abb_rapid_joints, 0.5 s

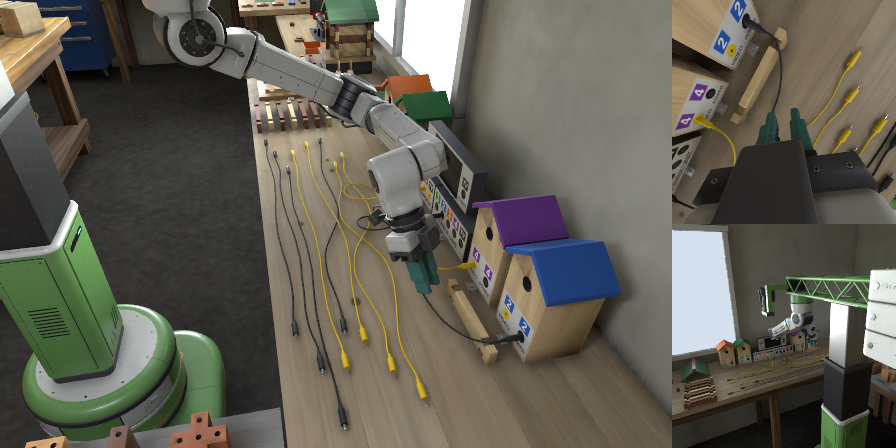R joints -17 61 92 103 -47 -74 -36, 711 -345 99, 27 -33 -90, -77 -64 0, 20. Torso joints 527. Base. Camera 422 -940 712, 15 79 -60, 98 -19 0
MoveAbsJ [-17.1,61.3,91.7,103.0,-46.8,-74.3,-36.4], vmax, fine, tool0;
g_MoveTo 20.2;
Set_torso [526.9];
Set_base [0.0,0.0,0.0];

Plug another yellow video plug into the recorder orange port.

MoveAbsJ [-11.6,63.0,93.6,99.7,-54.7,-67.3,-18.7], vmax, fine, tool0;
Set_torso [527.9];
Set_base [-0.1,0.0,0.0];
